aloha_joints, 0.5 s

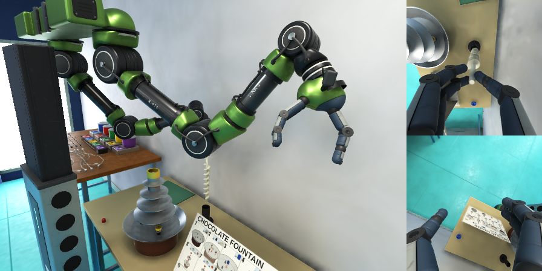R joints 75 52 93 -19 -108 147, 139 -827 668, -52 -4 -85, -38 91 19, 97, tips 0 -58 146, 12 56 147, -12 56 147. L joints -52 36 76 -24 -79 -145, 506 -260 408, 0 1 -100, 97 -25 0, 8, tips 0 8 145, 12 -20 146, -12 -12 146. Torso joints 800. Base. Camera -315 -952 810, 72 63 -28, 66 -75 2
[-0.915, 0.623, 1.331, -0.416, -1.386, -2.528, 0.06, 0.000, 0.008, 0.145, 0.012, -0.020, 0.146, -0.012, -0.012, 0.146, 1.304, 0.899, 1.621, -0.330, -1.881, 2.570, 0.77, 0.000, -0.058, 0.146, 0.012, 0.056, 0.147, -0.012, 0.056, 0.147, 0.800, 0.000, 0.000, 0.000]

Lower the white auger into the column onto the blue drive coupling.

[-0.978, 0.671, 1.338, -0.478, -1.519, -2.496, 0.00, 0.000, 0.001, 0.142, 0.012, -0.021, 0.146, -0.012, -0.002, 0.142, 1.304, 0.899, 1.622, -0.330, -1.882, 2.570, 0.77, 0.000, -0.059, 0.146, 0.012, 0.057, 0.147, -0.012, 0.057, 0.147, 0.800, 0.000, 0.000, 0.000]
